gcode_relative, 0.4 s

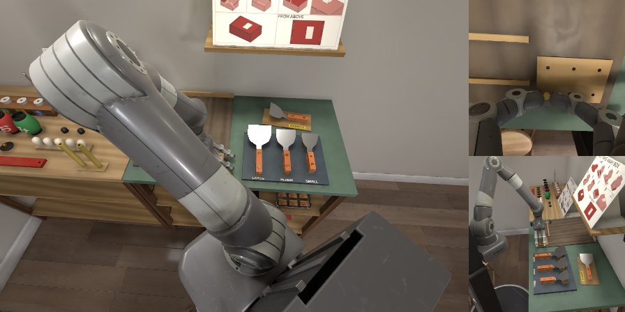R 451 -91 23, 0 -1 -100, -69 -73 1, 6, tips 0 -16 158, 30 124 157, 0 13 160, -30 124 157. Base. Head -40 56. Camera -5 111 771, 43 -36 -83, -64 -77 0

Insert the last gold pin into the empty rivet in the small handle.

G91 G1 X0.0 Y0.0 Z0.0 A0.0 B0.0 C0.0 S1.7
M100 (thumb) 0.0 1.3 -0.1
M100 (index) 0.0 -6.1 5.8
M100 (ring) 0.0 -8.1 6.2
